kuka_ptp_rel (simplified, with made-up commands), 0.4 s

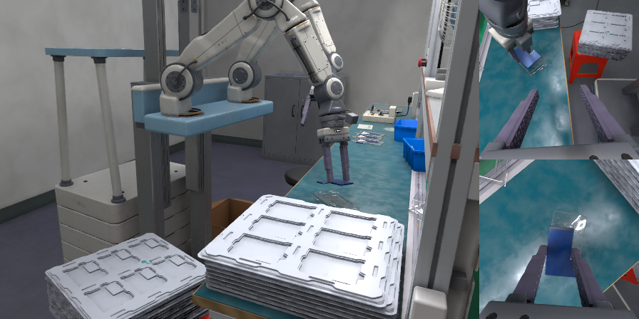R joints -20 43 107 139 -26 95, 747 -88 817, 27 -20 -94, -62 -78 -1, 40. L joints 10 22 132 62 50 35, 610 77 928, 8 -67 -74, -99 -11 -1, 68. Torso joints 659. Camera 1025 -1075 1153, -50 82 -28, 85 52 2

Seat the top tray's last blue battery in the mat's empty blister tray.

R: PTP_REL {A1 -0.07, A2 0.88, A3 -0.90, A4 0.72, A5 -0.80, A6 0.18}
R: GRIP(33.9)
L: PTP_REL {A1 1.28, A2 -0.42, A3 0.15, A4 -1.29, A5 0.64, A6 -0.13}
